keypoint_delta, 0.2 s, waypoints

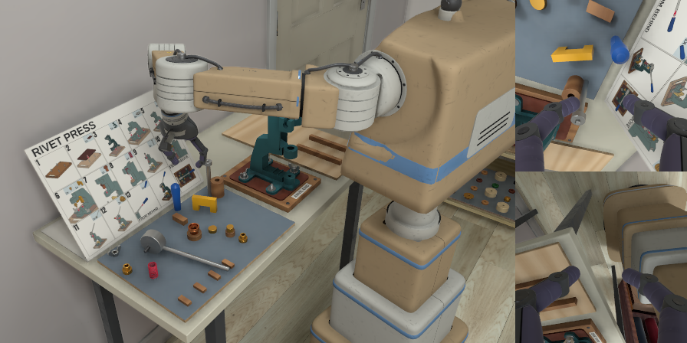R 406 754 1329, -19 97 -14, 56 -1 -83, 45, tips 0 -31 146, 0 30 146. L -182 707 1093, 7 97 22, -97 2 24, 45, tips 0 32 146, 0 -30 146. Base. Camera 853, 0 56 83, 100 0 0

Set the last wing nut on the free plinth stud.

R500500499497499505502499497t500501500i500499500 L472515454476500484488502519t500499500i500500499 B500500500
